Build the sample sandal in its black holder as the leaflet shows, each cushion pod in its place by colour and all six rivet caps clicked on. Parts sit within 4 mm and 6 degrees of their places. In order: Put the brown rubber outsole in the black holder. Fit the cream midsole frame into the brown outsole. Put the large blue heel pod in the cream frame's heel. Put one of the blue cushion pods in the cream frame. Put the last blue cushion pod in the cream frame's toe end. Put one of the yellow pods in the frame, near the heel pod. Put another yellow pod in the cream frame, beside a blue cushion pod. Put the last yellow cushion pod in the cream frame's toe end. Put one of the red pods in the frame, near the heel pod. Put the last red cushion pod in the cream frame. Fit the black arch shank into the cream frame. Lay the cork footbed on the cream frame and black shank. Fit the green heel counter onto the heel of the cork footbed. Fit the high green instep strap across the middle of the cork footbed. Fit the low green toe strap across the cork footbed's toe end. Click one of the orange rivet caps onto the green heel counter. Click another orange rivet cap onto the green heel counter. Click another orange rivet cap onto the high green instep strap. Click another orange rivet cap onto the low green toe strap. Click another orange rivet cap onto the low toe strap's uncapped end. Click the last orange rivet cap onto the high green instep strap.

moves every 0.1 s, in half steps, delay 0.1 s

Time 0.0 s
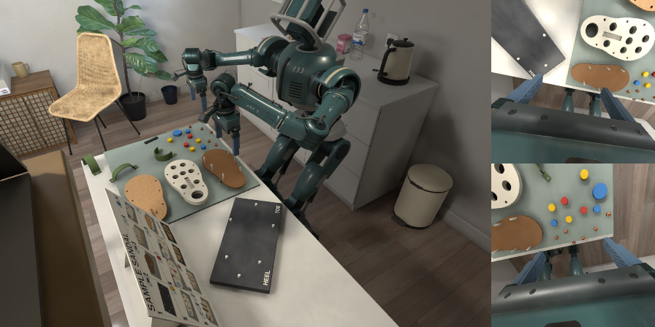C539 R444670562500600500449500586110e451647630 L480659470500600500449500586110e547635452

hold
B501501501
B502505505
B505510510
B507514514
B509518518
B511523523
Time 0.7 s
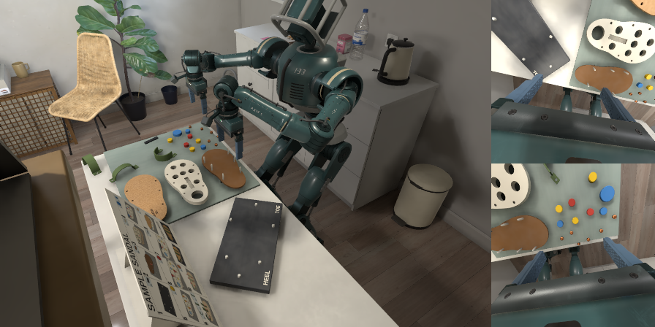C539 R446670551500600500445500584110e449647619 L485659460500600500446500584110e552635445

B513527527
B515529530
B516532532
B517534534
B517536536
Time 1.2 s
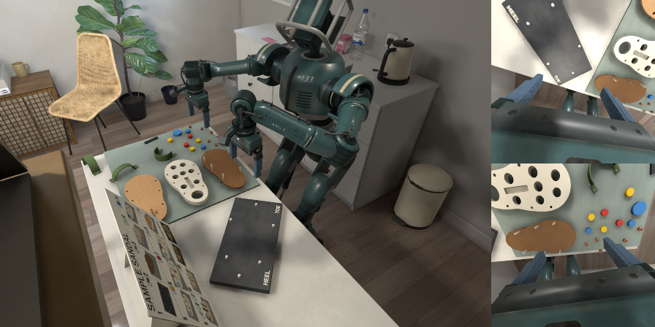C539 R450670522500600500437500578110e446647586 L499659436500600500438500578110e570635425

B517537538
B518538538
B518537537
B517536536
B516534535
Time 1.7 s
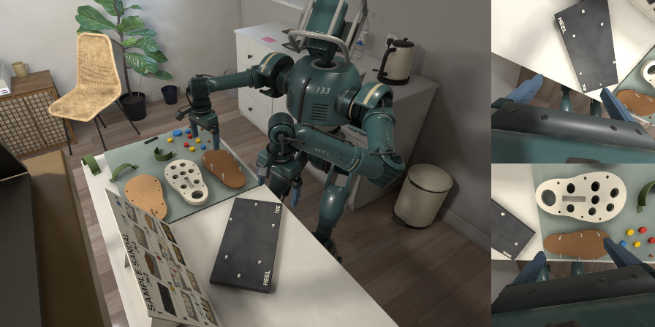C539 R462670483500600500427500568110e449647546 L523659405500600501427500568110e594635405

B516533533
B515530530
B513527527
B512523524
B510519520
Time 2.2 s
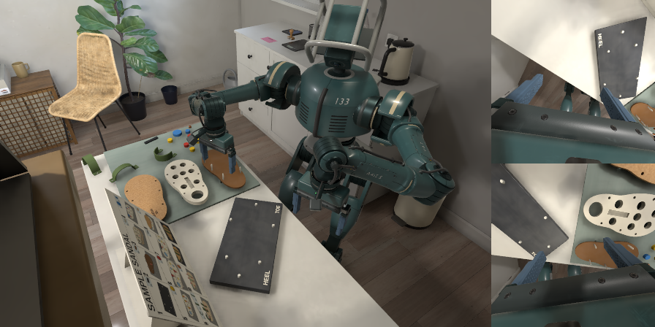C539 R476670453500600500419500559110e455647515 L545659382500600501419500559110e615635391

B508515516
B505511511
B503506506
hold
hold
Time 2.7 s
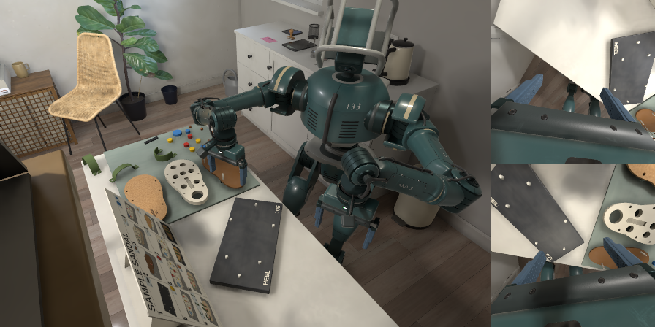C539 R482670442500600500416500555110e458647506 L555659374500600501417500555110e622635387

hold
hold
hold
R498508522500496500500e491494525 L521500510e525494496
R496514544500492500500e484486552 L543500520e553486497
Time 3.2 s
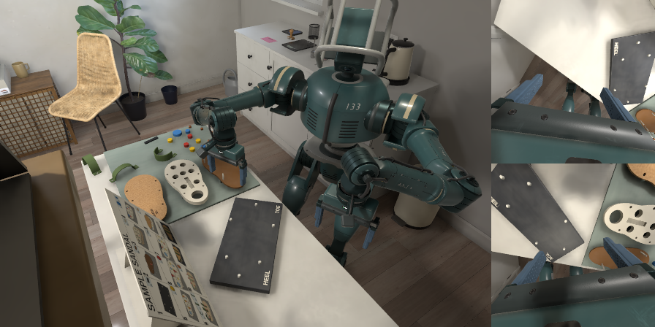C539 R481672445500600501415500553110e457646508 L557659376500600500417500556110e624634387

R496516558500482500500e483478572 L564498530e575474503
R495520564500470500500e486474579 L577500536e592464510
R495522560500466500500e491480574 L586500540500500500500e600466518
R496520554500466500500e496492564 L590500543e601472526
R497520552500464500500 L590500543e596484532
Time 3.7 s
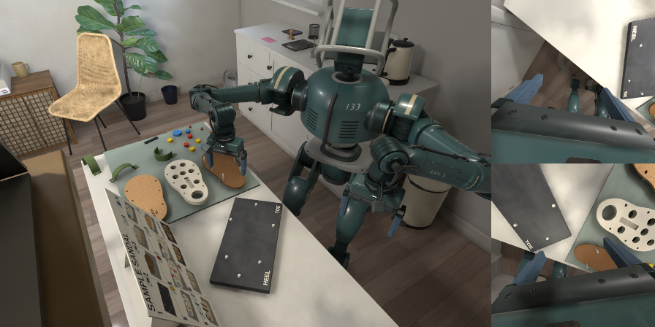C539 R480677460500600500405500530110e454641527 L577659385500600499417500556110e649626391

R496522554502464500500 L592502543
R497522552502466500500 L592500543
R497522552500466500500 L592500543
R495522552500464500500 L590500543
R495522552500464500500 L590500543
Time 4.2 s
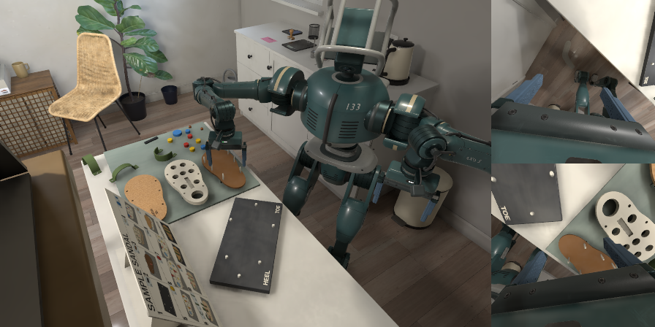C539 R479683475500600500400500496110e455641545 L602659397499600500417500556110e673629403

R495524550500466500500 L586500540
R497526548500466500500 L577500536
R497528548502464500500 L560500527
R495530550502464500500 L543500518
R495536552500468500500 L521498508
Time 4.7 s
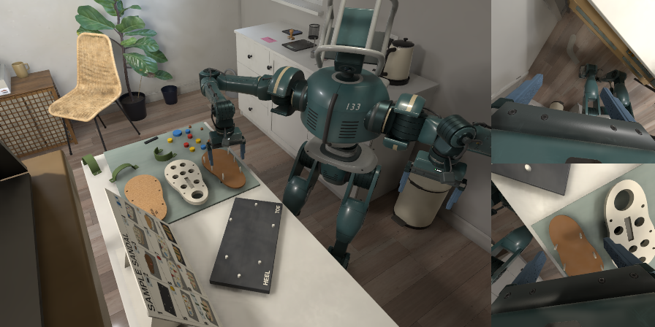C539 R478690488500600500407500463110e461639561 L621659406499600500417500556110e689634418

R495542550500472500500 L506498503
R496542536500480500500 L500500500
R498536520500490500500
R500522510
hold
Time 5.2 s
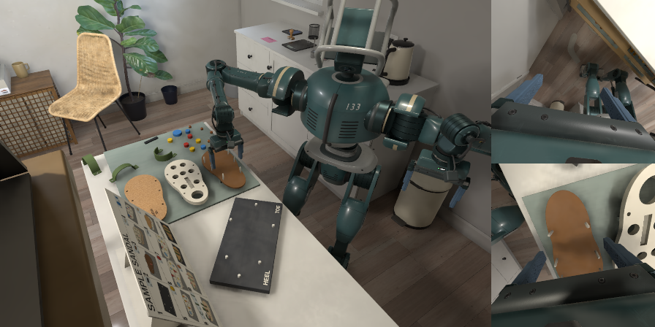C539 R477700497500600500414500449110e466635571 L621659406500600500417500556110e689634419

hold
hold
R502516498
R504536501
R502548500502498500500
R500550500
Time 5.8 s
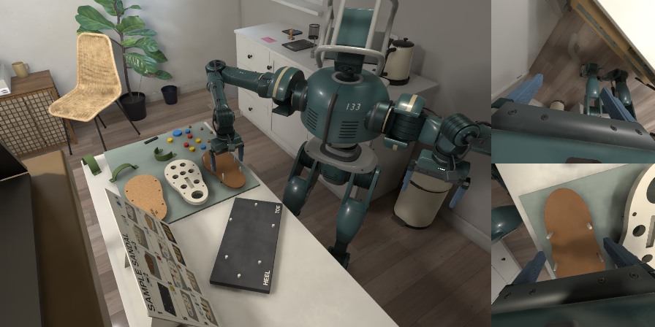C539 R478705497500600500414500449110e465636569 L621659406500600500417500556110e689634419

R500542500
R500530500
R500514500
hold
R500500500
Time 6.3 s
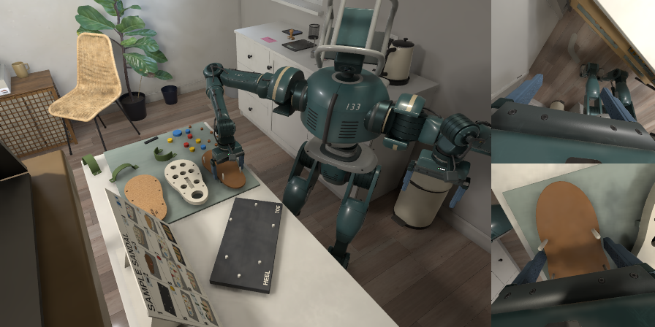C539 R478713497500600501414500448110e464638568 L621659406500600500417500556110e689634419

R500500500498500500470
hold
hold
hold
hold
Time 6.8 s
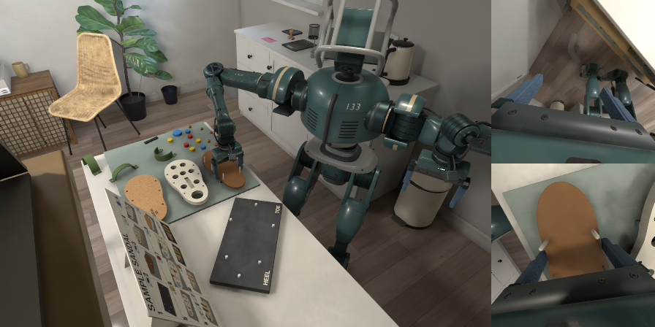C539 R478713497500600500414500448100e465638568 L621659406500600500417500556110e689634419

hold
hold
hold
hold
R498490500
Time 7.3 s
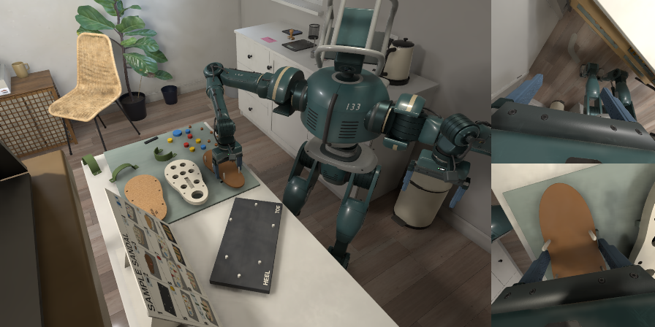C539 R478713497500600500414500449091e465638568 L621659406500600500417500556110e689634419

R500480498
R502470486
R508464469502502500500
R510464443502508500500
R517468420500514500500
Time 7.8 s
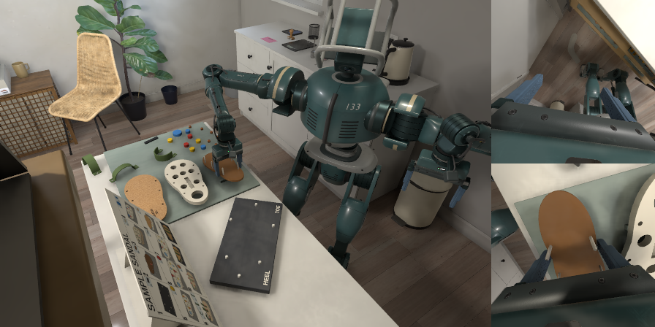C539 R480705488500600501412501452088e461641562 L621659406500600500417500556110e689634419

R519476406500520502500
R520480402500524502500
R520484400498526500500e482530387
R520488400498526500500e490518388
R520494400500528502500
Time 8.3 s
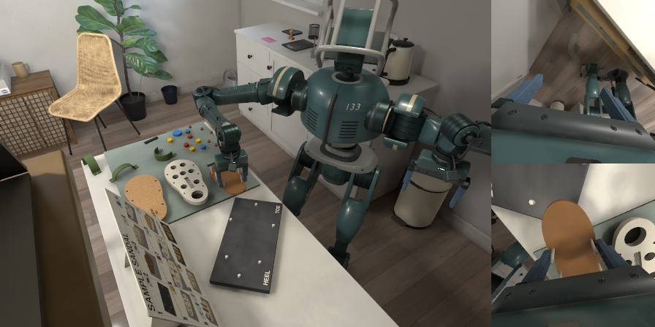C539 R485701463500600500404500472080e455650532 L621659406500600500417500556110e689634419

R519496406500526502500
R510498443498514500500
hold
hold
R500500502500500500500
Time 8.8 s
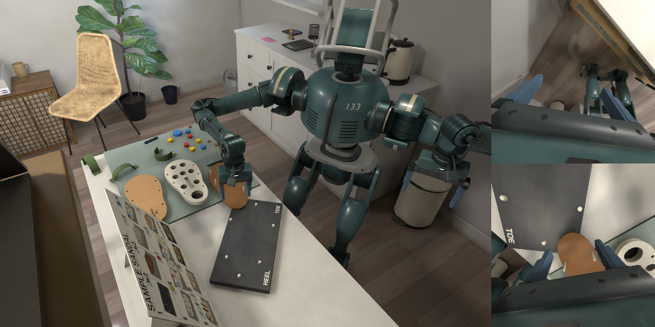C539 R487700450500600500401500484080e456653518 L621659406500600500417500556110e689634419

hold
hold
R498488512500498500530
R493478527500494500500
R487480548500488500500
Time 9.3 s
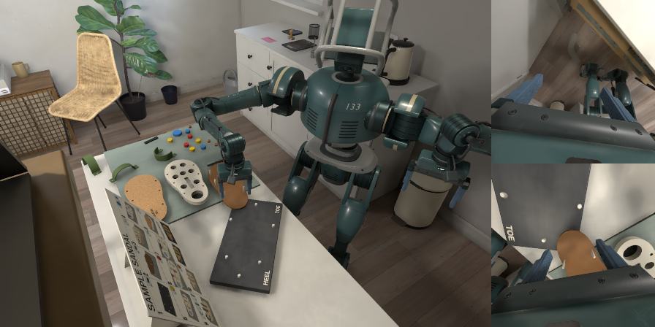C539 R486697454500600500402500480098e455651521 L621659406500600500417500556110e689634419

R484488564500482500500
R484500566500482500500
R485510560500484500500
R490516545500488498500
R493518525500494498500
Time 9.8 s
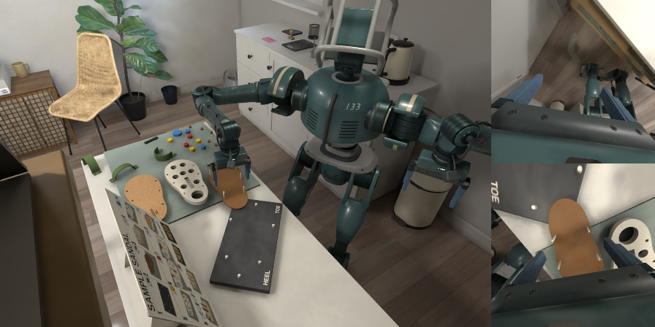C539 R482699470500600500406500467110e455648539 L621659406500600500417500556110e689634419

R498512512
R499504504
hold
hold
R500518498
R500538498500498502500
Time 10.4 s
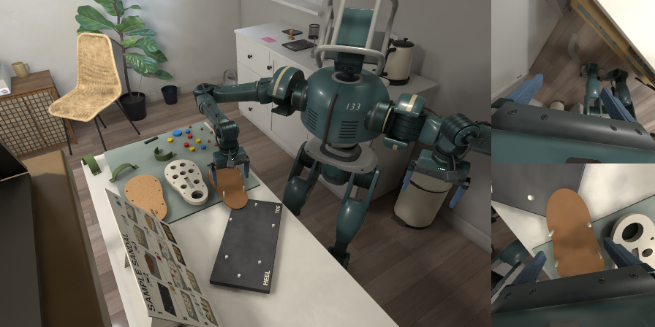C539 R482701470500600500406500467110e456648541 L621659406500600500417500556110e689634419

R500550500
R498552500500500500500
R500542500
R500530500
R500516500
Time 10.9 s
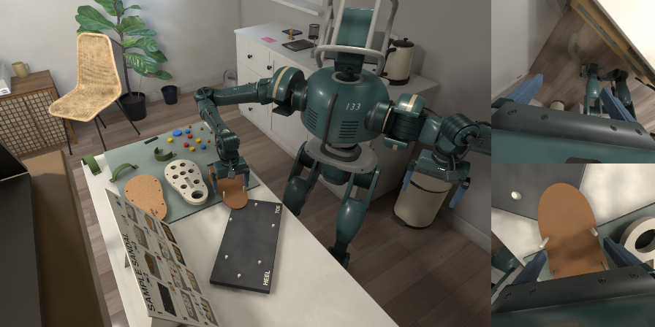C539 R482713470500600500406500466110e456652541 L621659406500600500417500556110e689634419

hold
hold
R500498500500500500470
hold
R500500500
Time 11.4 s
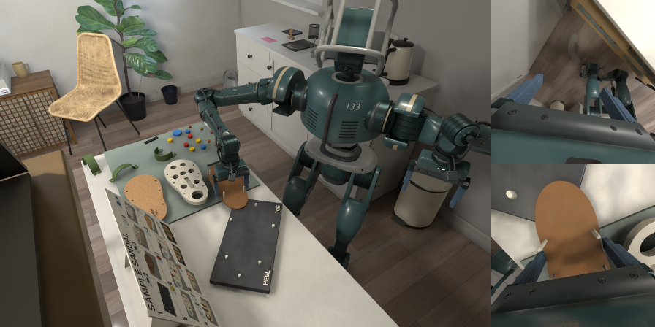C539 R482714470500600500406500466104e456653541 L621659406500600500417500556110e689634419

hold
hold
hold
hold
hold
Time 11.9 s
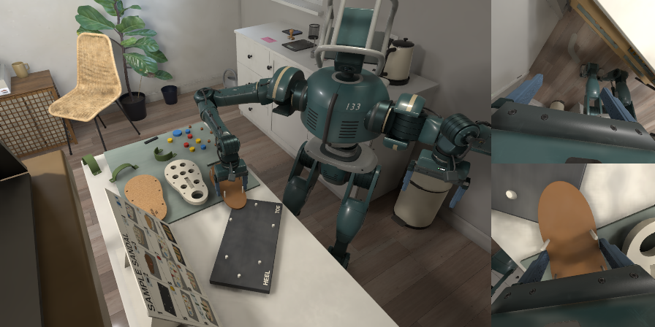C539 R482714470500600500406500466093e456653541 L621659406500600500417500556110e689634419

hold
R498490500
R498478498
R502468488
R507462475500502500500
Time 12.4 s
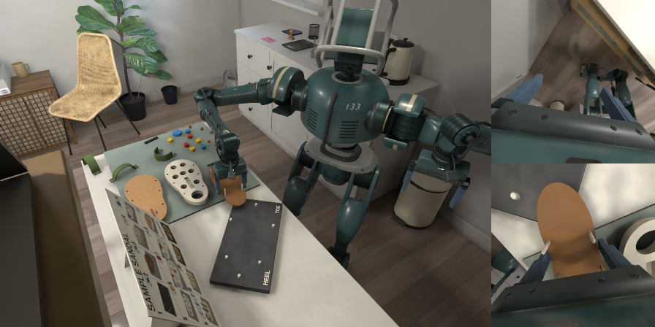C539 R482710469500600500406500466089e456652540 L621659406500600500417500556110e689634419

R511462451502510500500
R515468428502516502500e495506416
R516480434500514500500
R508492469500508500500
hold
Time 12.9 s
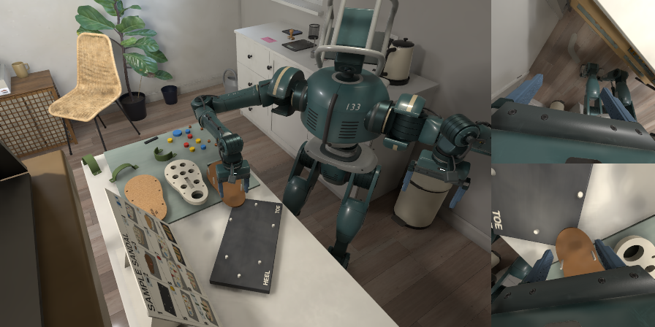C539 R485703456500600501403500476080e455653524 L621659406500600500417500556110e689634419

hold
hold
R495482515500498500486
R489466537500496500500
R480466564500494500500
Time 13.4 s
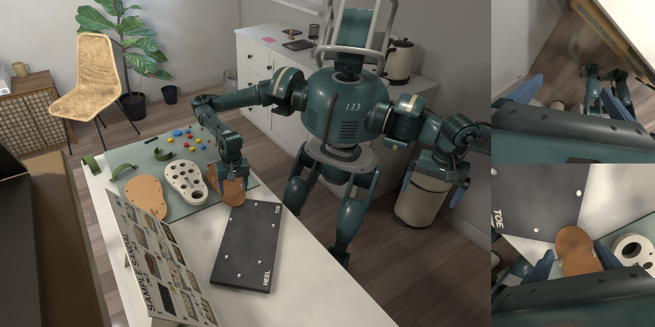C539 R484698461500600500403500474066e455651528 L621659406500600500417500556110e689634419

R473476584500490500500
R469490592500488500500
R472504586500490500500
R480518564500494498500
R489524539
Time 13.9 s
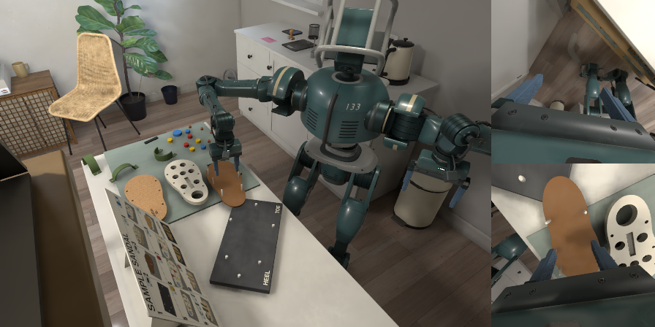C539 R477698482500600500406500466066e458643555 L621659406500600500417500556110e689634419

R495516517502498500500
hold
hold
R498514500
R498530500
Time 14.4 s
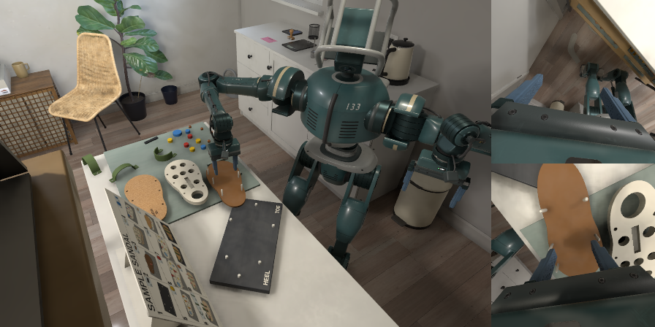C539 R476702484500600500406500466066e459643557 L621659406500600500417500556110e689634419

R500538500
R500538500
R500530500
R500522500498500500518
hold
